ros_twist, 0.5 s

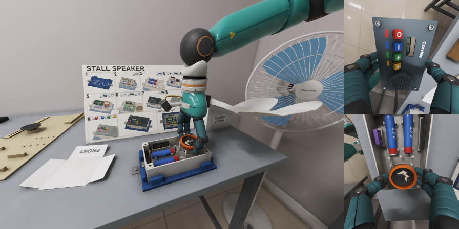R 327 -303 56, 0 0 -100, 89 -46 0, 49, tips 0 -34 145, 12 33 146, -12 33 147. L 336 268 134, 0 1 -100, 99 -17 0, 97, tips 0 59 145, 12 -56 147, -12 -56 147. Base. Head -46 22. Camera 173 -67 253, 64 -67 -37, -72 -69 0

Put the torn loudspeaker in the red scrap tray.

right_twist: {linear: {x: -0.001, y: -0.002, z: 0.165}, angular: {x: 0.00, y: 0.00, z: 0.00}}
right_gripper: {position: 0.034}
right_thumb: {thumb_x: 0.000, thumb_y: 0.000, thumb_z: 0.000}
right_index: {index_x: 0.000, index_y: 0.000, index_z: 0.000}
right_middle: {middle_x: 0.000, middle_y: 0.000, middle_z: 0.000}
left_twist: {linear: {x: 0.000, y: 0.000, z: 0.000}, angular: {x: 0.00, y: 0.00, z: 0.00}}
left_gripper: {position: 0.082}
left_thumb: {thumb_x: 0.000, thumb_y: 0.000, thumb_z: 0.000}
left_index: {index_x: 0.000, index_y: 0.000, index_z: 0.000}
left_middle: {middle_x: 0.000, middle_y: 0.000, middle_z: 0.000}
cmd_vel: {linear: {x: 0.000, y: 0.000}, angular: {z: 0.000}}
head: {pan: 0.00, tilt: 0.00}
